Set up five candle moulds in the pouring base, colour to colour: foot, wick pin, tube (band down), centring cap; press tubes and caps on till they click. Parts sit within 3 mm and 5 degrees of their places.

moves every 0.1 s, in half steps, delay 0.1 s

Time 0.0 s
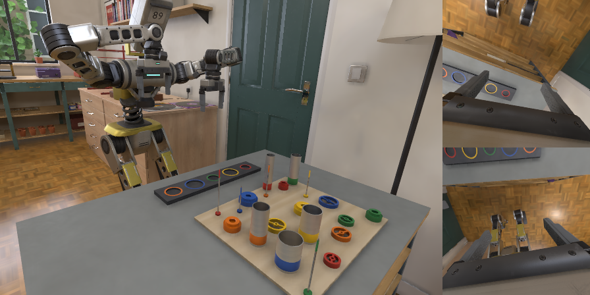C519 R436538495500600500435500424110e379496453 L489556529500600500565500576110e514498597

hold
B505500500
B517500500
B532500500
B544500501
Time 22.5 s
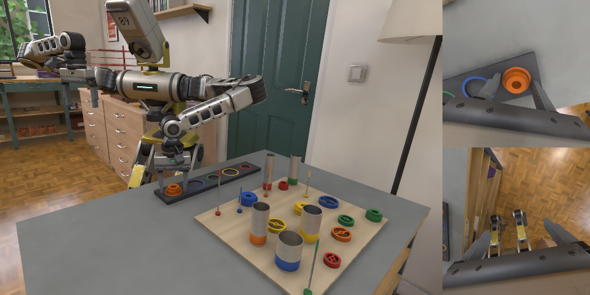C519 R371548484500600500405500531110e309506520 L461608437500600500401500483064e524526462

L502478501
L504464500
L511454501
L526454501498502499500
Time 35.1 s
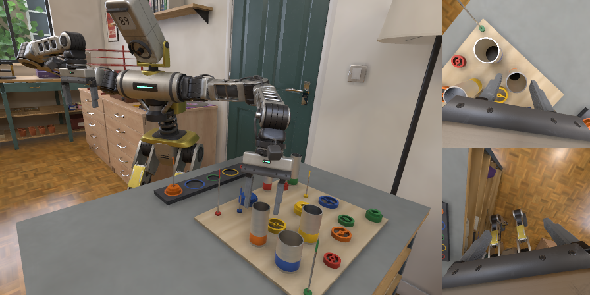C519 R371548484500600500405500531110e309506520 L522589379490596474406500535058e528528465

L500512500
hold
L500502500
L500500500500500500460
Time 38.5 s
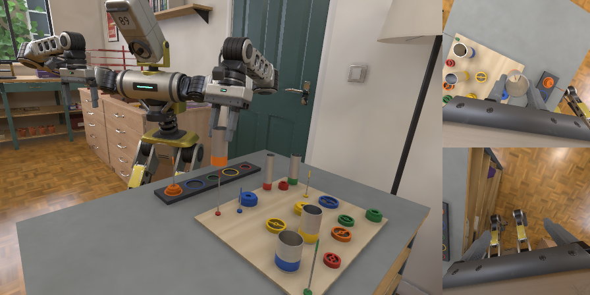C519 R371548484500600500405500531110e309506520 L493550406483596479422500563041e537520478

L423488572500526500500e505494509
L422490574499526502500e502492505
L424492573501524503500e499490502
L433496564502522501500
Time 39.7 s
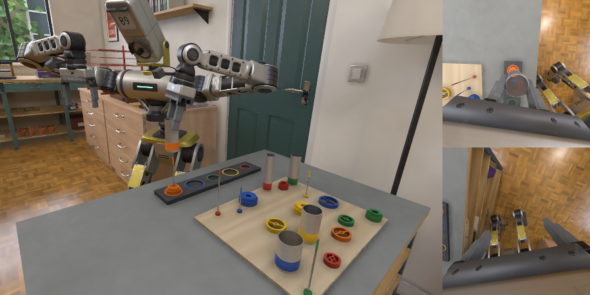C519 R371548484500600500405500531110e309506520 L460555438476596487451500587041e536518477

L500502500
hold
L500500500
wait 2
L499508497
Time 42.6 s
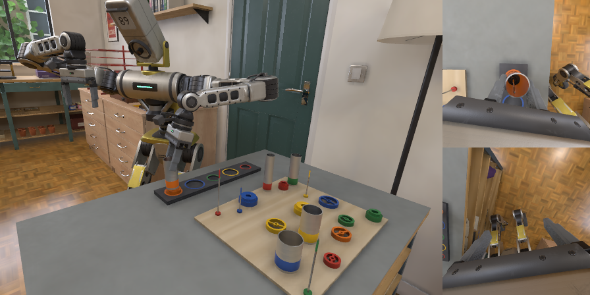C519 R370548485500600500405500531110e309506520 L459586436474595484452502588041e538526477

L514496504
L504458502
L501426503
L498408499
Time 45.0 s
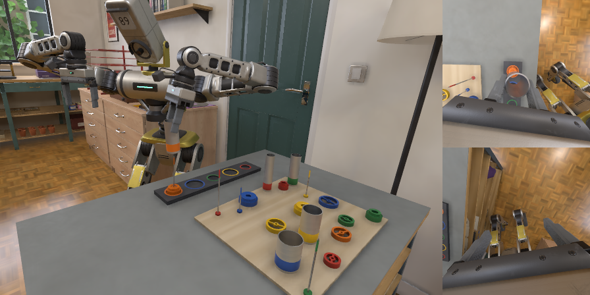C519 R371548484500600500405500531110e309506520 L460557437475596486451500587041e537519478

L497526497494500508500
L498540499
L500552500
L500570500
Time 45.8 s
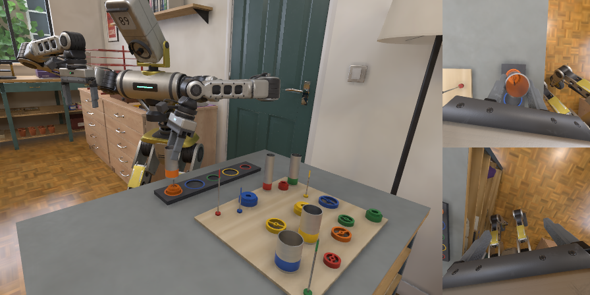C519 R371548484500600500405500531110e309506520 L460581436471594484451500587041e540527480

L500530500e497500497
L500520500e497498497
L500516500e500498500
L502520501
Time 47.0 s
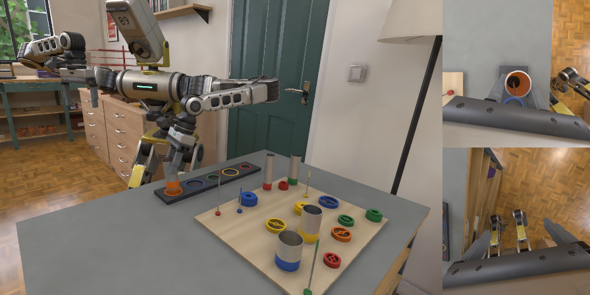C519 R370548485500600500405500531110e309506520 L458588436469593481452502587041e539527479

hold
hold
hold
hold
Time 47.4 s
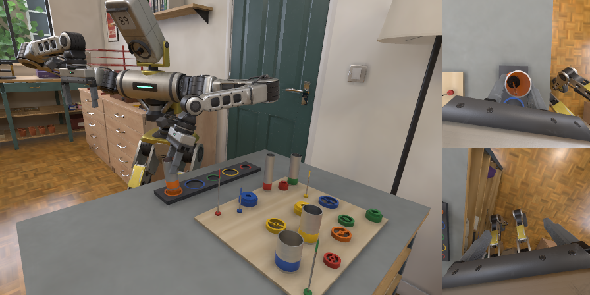C519 R370548485500600500405500531110e309506520 L458588436469593481452502588041e539527479

hold
L513524506
L511512505
L504478502
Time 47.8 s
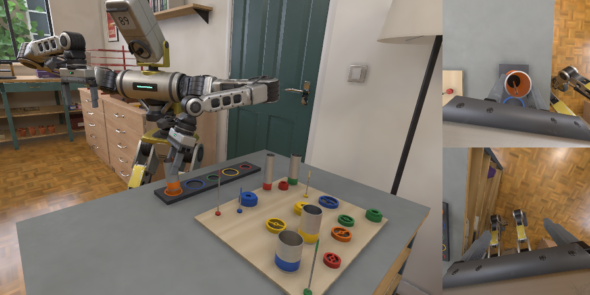C519 R371548484500600500405500531110e309506520 L459590436469593482451500587041e540528480

L504450502
L502422501
L500408500
L500404500
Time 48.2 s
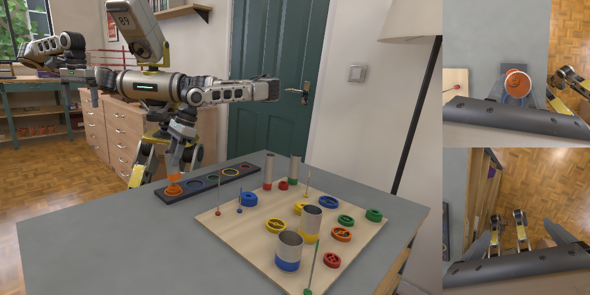C519 R371548484500600500405500531110e309506520 L460577436471594483451500587041e540525480

L500410500
L500428500
L500446500e495478497
L499466502
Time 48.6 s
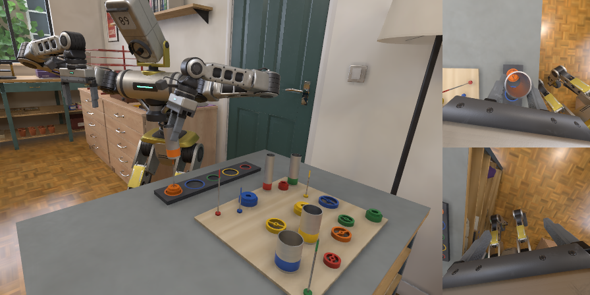C519 R371548484500600500405500531110e309506520 L460559437471594483451500587041e538521479

L500484504
L500496504
hold
hold
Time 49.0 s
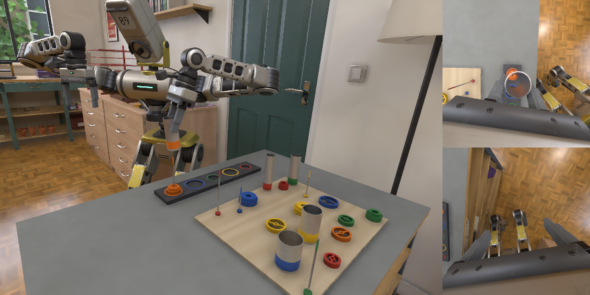C519 R371548484500600500405500531110e309506520 L460555437471594483451500587041e538520479

L500500500
hold
hold
hold
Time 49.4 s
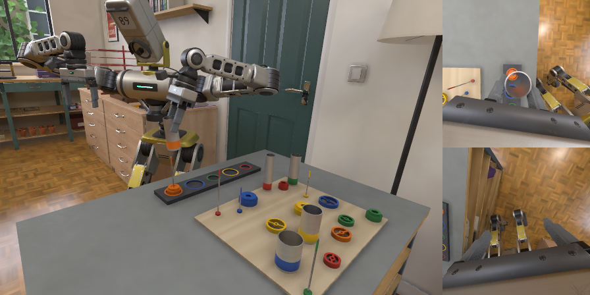C519 R371548484500600500405500531110e309506520 L460555437471594483451500587041e538520479

hold
hold
hold
hold
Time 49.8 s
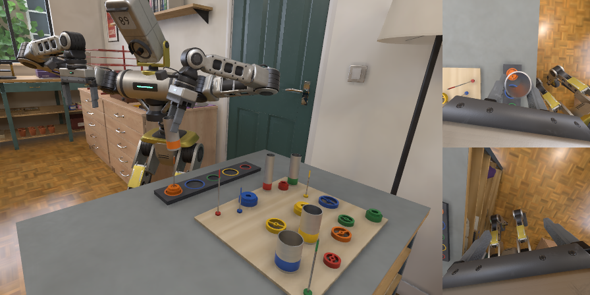C519 R371548484500600500405500531110e309506520 L460555437471594483451500587041e538520479

L502500501499500502500
L504498502497500505500
L504498502496500509500
L505496504496500509500
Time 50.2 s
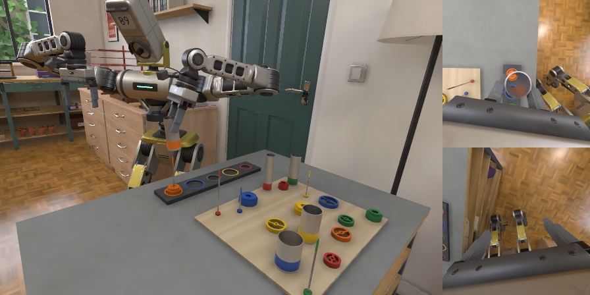C519 R371548484500600500405500531110e309506520 L460555437468593482451500587041e540522482

L505498504497500507500
L502498501497500507500
hold
hold
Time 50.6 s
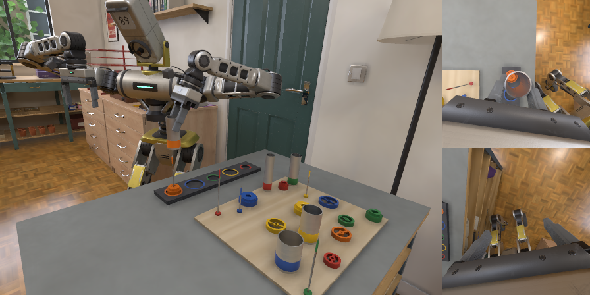C519 R371548484500600500405500531110e309506520 L461555438463591480451499587041e542524484

hold
hold
hold
hold
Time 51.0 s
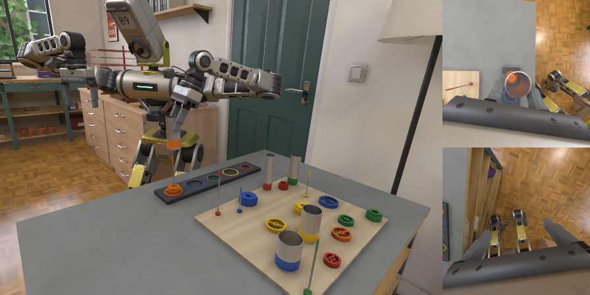C519 R371548484500600500405500531110e309506520 L461555438463591480451499587041e542524484

hold
hold
hold
hold
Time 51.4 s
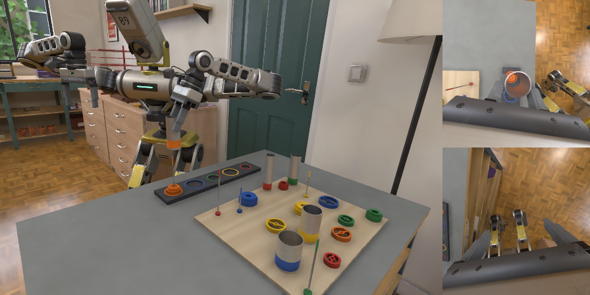C519 R371548484500600500405500531110e309506520 L461555438463591480451499587041e542524484

hold
L497506497
L493516490
L493540490
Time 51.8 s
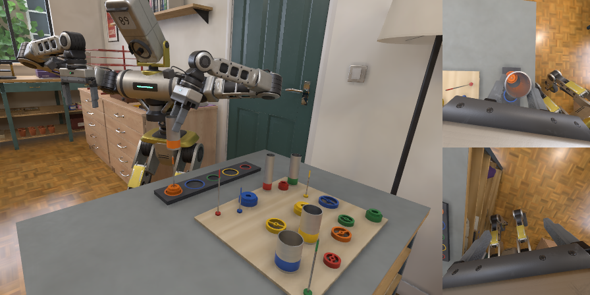C519 R371548484500600500405500531110e309506520 L461556437463591480451499587041e542524484

L496562494
L499584497
L500596500
L500590500
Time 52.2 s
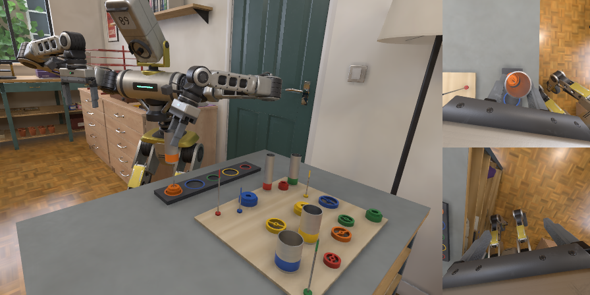C519 R371548484500600500405500531110e309506520 L460571436463591480451499587041e542528484

L500574500
L500554500
L500536500
L500524500
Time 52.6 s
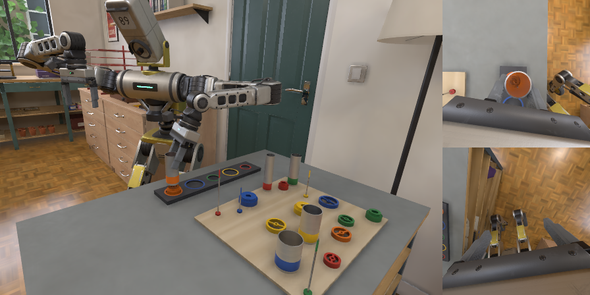C519 R371548484500600500405500531110e309506520 L460586436463591480451499587041e542530484

L500518500
L502516501
L502526501500500500500
L502536501
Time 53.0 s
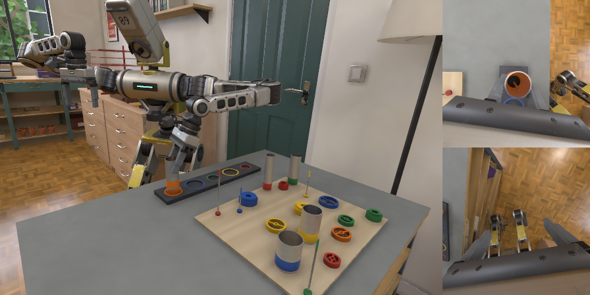C519 R371548485500600500405500531110e309506520 L460588436463590479451500587041e542530484

L504546502
L507548503
hold
hold
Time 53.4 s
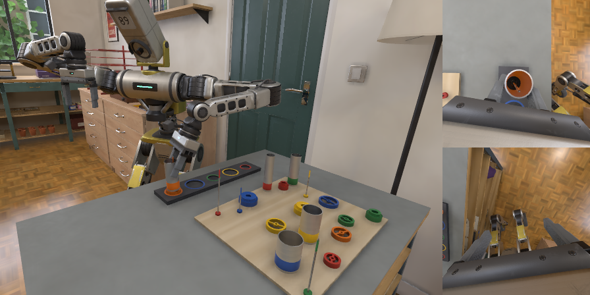C519 R371548485500600500405500531110e309506520 L459591436461589478451500587041e542531484

hold
hold
hold
hold
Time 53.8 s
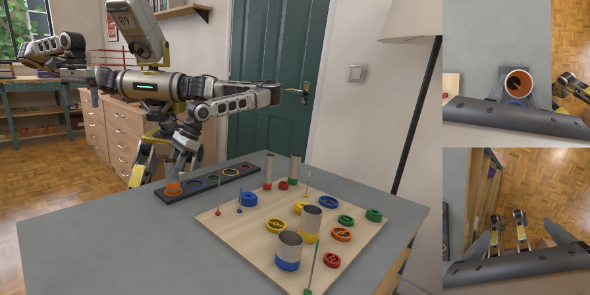C519 R371548485500600500405500531110e309506520 L459591436461589477451500587041e542531484

hold
hold
L504530502
L504532502
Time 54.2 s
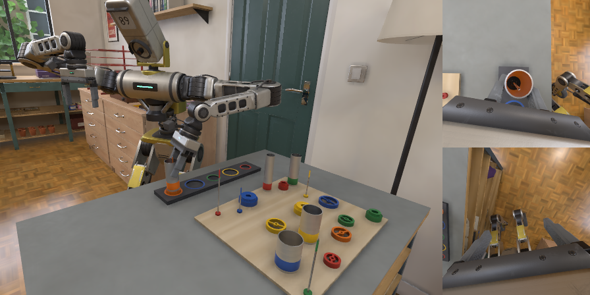C519 R371548485500600500405500531110e309506520 L459591436461589477451500587041e542531484

hold
hold
hold
L504518502
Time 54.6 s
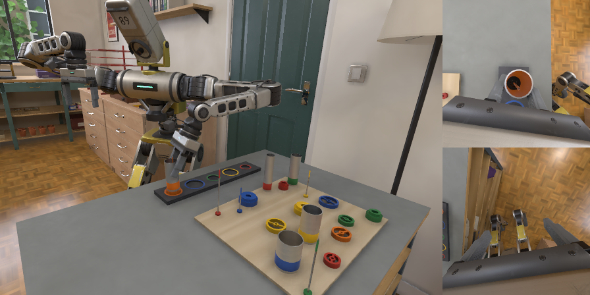C519 R371548485500600500405500531110e309506520 L459591436461589477451501587041e542531484

L504506502505498494517
L504502502
hold
hold
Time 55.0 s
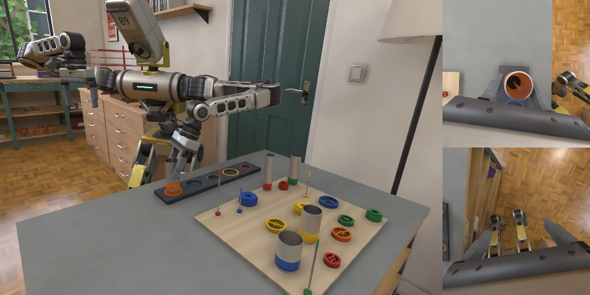C519 R371548484500600500405500531110e309506520 L460592436463590479450500587058e542531484

L500498500
L500492500
L500480500
L500464500
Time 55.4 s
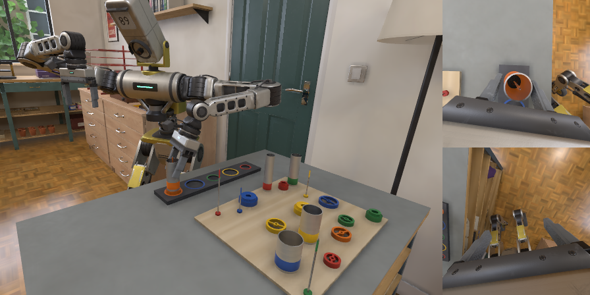C519 R371548484500600500405500531110e309506520 L460590436463591479450500587058e542531484

L500450500
L500450500
L500460500e499488502
L496476498e500486500
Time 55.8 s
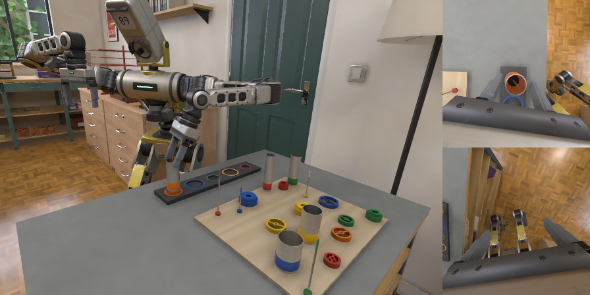C519 R371548484500600500405500531110e309506520 L460580436463591479450500587058e542529484

L495490497
L496498498
hold
L500500500
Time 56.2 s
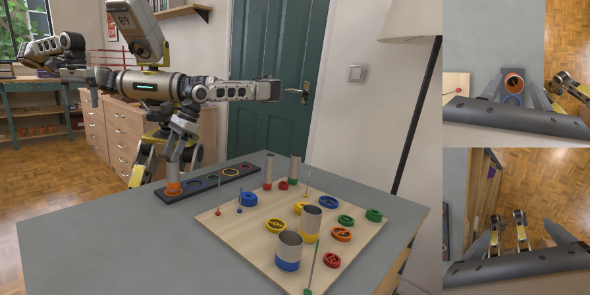C519 R371548484500600500405500531110e309506520 L459578436463591479450500587058e542528483

L500500500500500500474
hold
hold
hold
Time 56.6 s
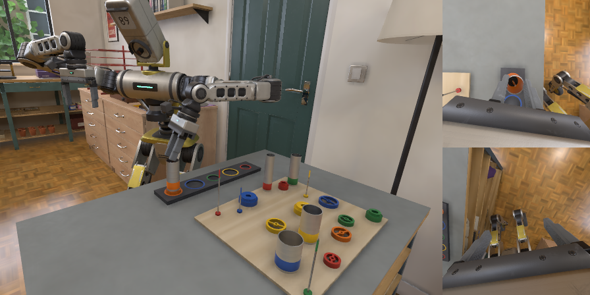C519 R371548484500600500405500531110e309506520 L459578436463591479450500587032e542528483

L500504500
L500510500
L500516500
L500522500
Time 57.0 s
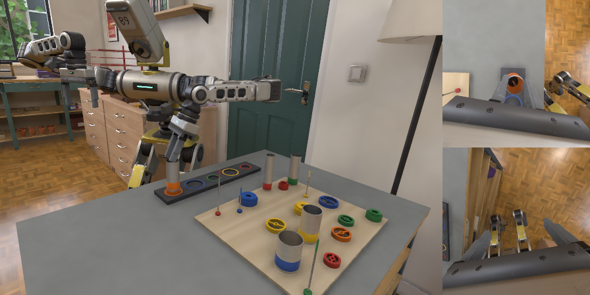C519 R371548484500600500405500531110e309506520 L459579436463590479450500587032e542528483

L502528501
L502538501
L504542502
L504542502
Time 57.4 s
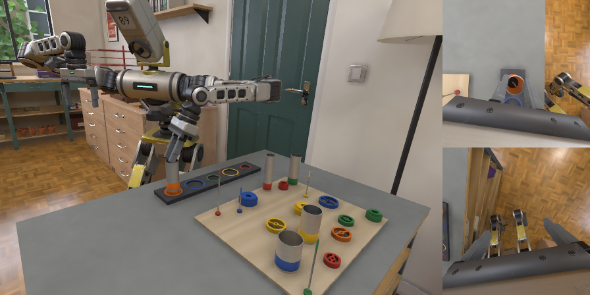C519 R371548485500600499405500531110e309506520 L459579436462590477451501587032e542528484

hold
hold
hold
hold
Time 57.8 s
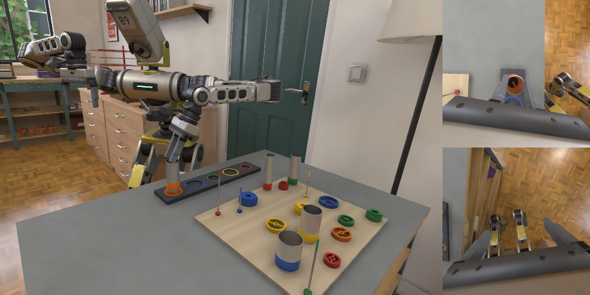C519 R371548485500600500405500531110e309506520 L459579436462590477451501587032e542529484

hold
hold
hold
hold
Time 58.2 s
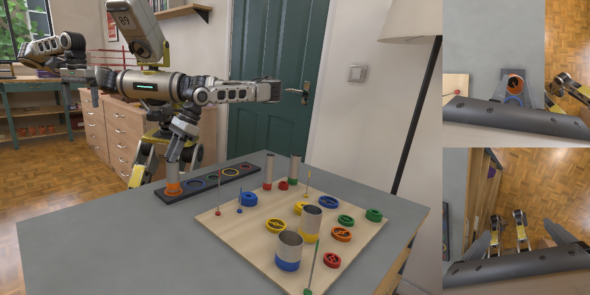C519 R371548485500600500405500531110e309506520 L459579436462590477451501587032e542529484

hold
hold
L500522500
L500504500
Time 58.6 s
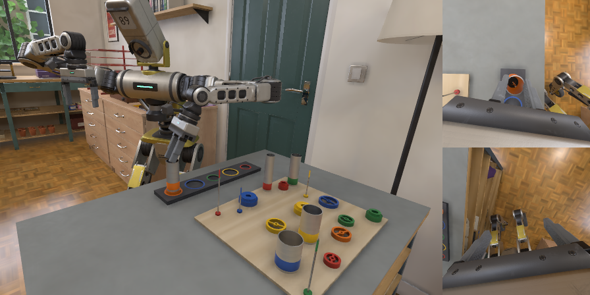C519 R371548485500600500405500531110e309506520 L459579436462590478451500587032e542528484

L500492500
L500482500
L503468499
L511464496500498500500
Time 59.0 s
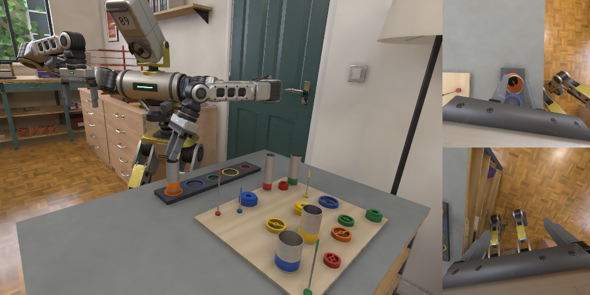C519 R371548484500600500405500531110e309506520 L459575436463591479450500587032e542528484

L528474487499492502500
L548486478498486504500
L572496469497478505500
L589504460496472505500
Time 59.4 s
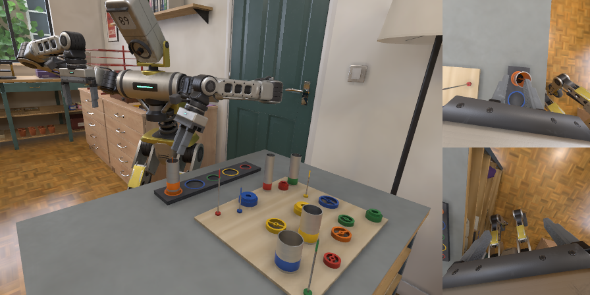C519 R371548484500600500405500531110e309506520 L470571431463589474441500581032e545531491

L600510456497470503500
L602510455496470505532
L602510455496470505500e509530542
L604510456494468504500
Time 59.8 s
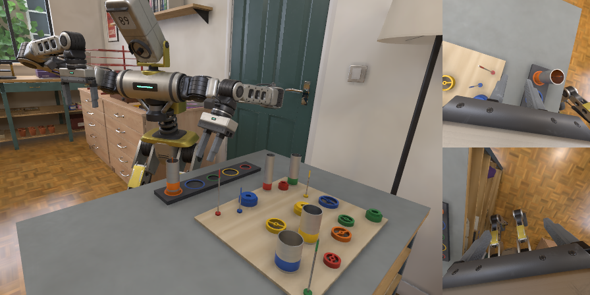C519 R371548484500600500405500531110e309506520 L492573421467587463424499566064e549538501

L602508455495468502500
L604508456495470502500
L605510454495470502500
L605510454492468503500e500506504
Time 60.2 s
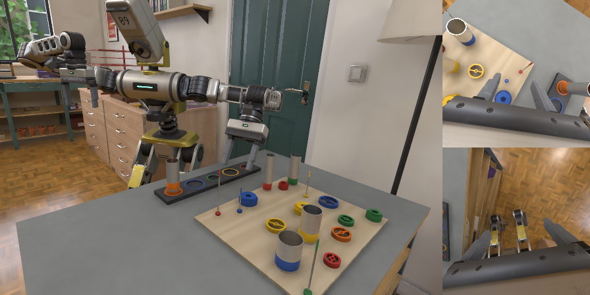C519 R371548484500600500405500531110e309506520 L516575411475585453411499546064e549540505

L604508456493468501500e499506497
L604508456493468501500e499500493
L605508454493468501500e498492486
L606508456493470501500e497490479
